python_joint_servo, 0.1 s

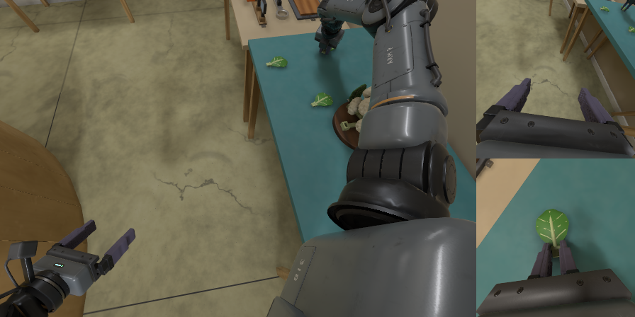R joints -50 106 -8 47 -41 18 -8, 257 -937 19, -5 -46 -89, -99 11 0, 18. L joints 48 45 -39 119 -71 -4 -103, 464 69 126, 20 -72 -66, -94 -33 7, 94. Torso joints 318. Base. Camera 190 -52 608, 21 -36 -91, -87 -50 0
right.servo_j([-0.871, 1.856, -0.133, 0.819, -0.711, 0.309, -0.148])
right.gripper.move(0.018)
left.servo_j([0.843, 0.791, -0.688, 2.077, -1.244, -0.066, -1.791])
left.gripper.move(0.094)
torso.move(0.318)
base.move(0.000, 0.000, 0.000)

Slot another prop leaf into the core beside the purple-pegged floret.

right.servo_j([-0.840, 1.856, -0.149, 0.822, -0.724, 0.307, -0.159])
right.gripper.move(0.017)
